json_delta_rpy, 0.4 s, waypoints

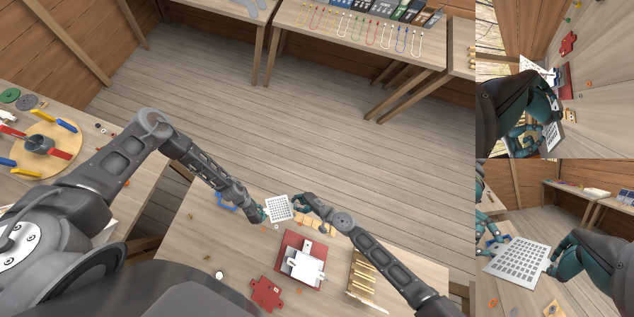R 383 -187 178, -26 34 -90, 78 62 1, 6, tips 17 31 123, 19 61 124, 6 45 63, -10 42 56. L 283 -65 175, 41 -50 -77, 78 63 0, 14, tips 16 -27 124, 16 -67 125, 6 -45 63, -10 -43 56. Base. Camera 208 24 995, 30 15 -94, 44 -90 0

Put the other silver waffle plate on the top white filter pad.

{"right": {"position": {"x": -0.4, "y": -0.3, "z": 0.5}, "rotation": {"roll": 0.0, "pitch": 0.1, "yaw": 0.3}, "grip": 0.01, "thumb": {"thumb_x": 0.4, "thumb_y": 24.5, "thumb_z": -9.7}, "index": {"index_x": 1.2, "index_y": -23.7, "index_z": -12.1}, "middle": {"middle_x": 0.0, "middle_y": 0.1, "middle_z": 0.0}, "ring": {"ring_x": 0.1, "ring_y": -0.8, "ring_z": 0.4}}, "left": {"position": {"x": 0.5, "y": -0.5, "z": 0.3}, "rotation": {"roll": 0.0, "pitch": -0.1, "yaw": 0.0}, "grip": 0.00, "thumb": {"thumb_x": 2.5, "thumb_y": -29.9, "thumb_z": -11.9}, "index": {"index_x": 4.1, "index_y": 32.1, "index_z": -13.1}, "middle": {"middle_x": 0.0, "middle_y": 0.2, "middle_z": 0.1}, "ring": {"ring_x": 0.0, "ring_y": -0.1, "ring_z": 0.0}}, "base": {"forward": 0.5, "left": -10.9, "turn_left": -9.5}}
